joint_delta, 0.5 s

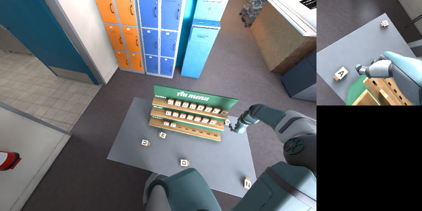R joints -34 44 89 47 149, 540 328 145, 25 54 -80, -34 -72 -60, 0, tips 53 46 117, 21 42 64, 4 52 123. Torso joints 710. Base. Head 70 58. Camera -37 238 828, 18 50 -84, 94 -34 0

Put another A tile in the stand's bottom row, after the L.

R502645363492503501t500500500i500500500m500500500 B500500500 E500500
